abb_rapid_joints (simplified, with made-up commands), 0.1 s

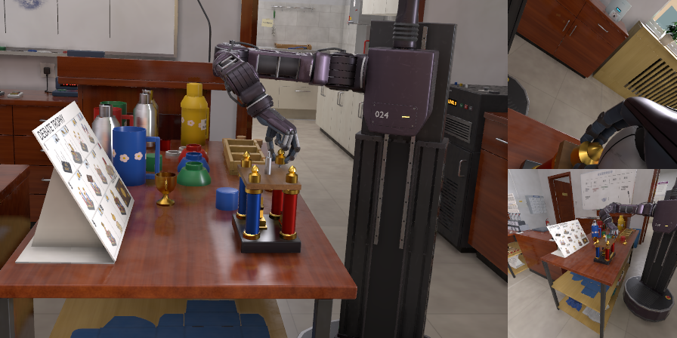R joints 99 65 -103 101 128 -70 -71, 425 -207 937, 0 0 -100, -16 99 0, 19, tips 13 23 104, 20 54 106, 5 55 105, -8 36 47, -18 35 43. Torso joints 610. Base. Camera 1763 229 1245, -91 -34 -23, -36 93 5
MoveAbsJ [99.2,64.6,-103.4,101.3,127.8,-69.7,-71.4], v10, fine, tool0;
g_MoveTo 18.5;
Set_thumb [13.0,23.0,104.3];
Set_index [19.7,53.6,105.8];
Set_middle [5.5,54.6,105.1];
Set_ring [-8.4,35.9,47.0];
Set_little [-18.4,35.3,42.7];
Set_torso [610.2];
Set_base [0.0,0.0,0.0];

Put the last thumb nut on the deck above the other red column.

MoveAbsJ [98.8,64.5,-103.4,101.3,127.7,-69.4,-71.6], v20, fine, tool0;
g_MoveTo 3.5;
Set_thumb [13.5,40.0,99.3];
Set_index [18.7,44.1,102.3];
Set_middle [4.5,46.6,101.6];
Set_ring [-8.5,35.3,47.6];
Set_little [-18.0,34.9,43.0];
Set_base [0.0,-0.2,0.0];
